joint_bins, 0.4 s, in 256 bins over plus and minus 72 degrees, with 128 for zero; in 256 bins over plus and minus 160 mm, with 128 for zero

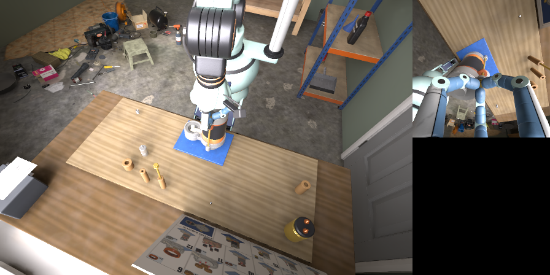R joints -12 17 97 0 64 69, 438 105 1013, -11 1 -99, 55 -83 -7, 7, tips 0 -12 132, 11 3 132, -11 4 132. Torso joints 251. Base. Camera 782 206 1438, -54 -17 -82, -36 93 4

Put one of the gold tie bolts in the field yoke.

128 128 128 129 128 207 0 128 128 128 128 128 128 128 128 128 128 128 128 128
